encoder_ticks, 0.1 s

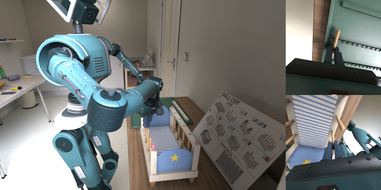R joints 70 48 -85 119 -96 82 121, 348 -136 959, -14 16 -98, -78 -63 1, 8. L joints 63 88 -109 93 -95 44 -163, 284 532 811, 1 0 -100, 16 -99 0, 8. Torso joints 481. Base. Camera 360 -794 1352, -4 94 -35, 100 4 0
2840,2594,1083,3400,954,2978,3420,8,2767,3047,805,3106,971,2547,189,8,481,0,0,2048

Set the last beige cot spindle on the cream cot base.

2839,2595,1082,3400,953,2977,3418,25,2767,3048,806,3107,970,2547,189,0,480,0,0,2048
